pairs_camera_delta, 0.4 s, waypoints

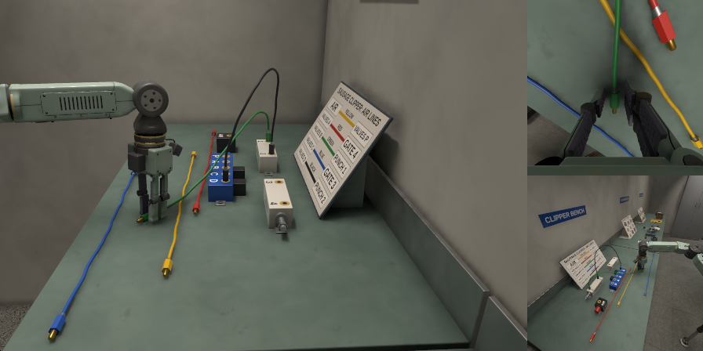R -248 75 940, -7 95 31, 82 23 -52, 30. Base. Camera 452, 2 -93 -38

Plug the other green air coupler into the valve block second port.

position x=+0 y=+0 z=+0 rotation rx=+0.0 ry=+0.0 rz=+0.0 grip=-30 | base forward=+0 left=+0 turn_left=+0.0
